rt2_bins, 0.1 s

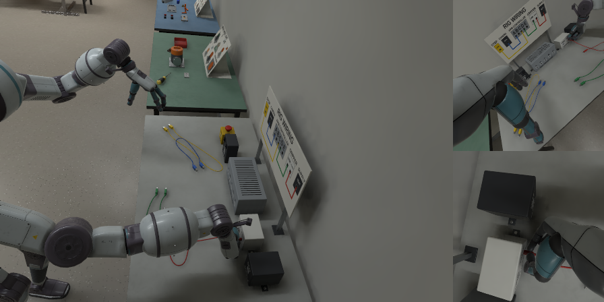R 984 82 836, 28 73 -62, 10 -66 -74, 0, tips 22 45 132, 27 70 136, 9 56 79. L 489 524 1106, 0 0 -100, -100 0 0, 119, tips 21 14 152, 30 -130 154, 6 -130 154. Base. Camera 858 -610 1885, 2 76 -65, 99 9 14

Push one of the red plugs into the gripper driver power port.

0 126 127 128 128 128 128 254 128 128 128 128 128 128 128 128 128 128 128 128 128 128 128 0 128 128 128 128 128 128 128 128 128 128 128 128
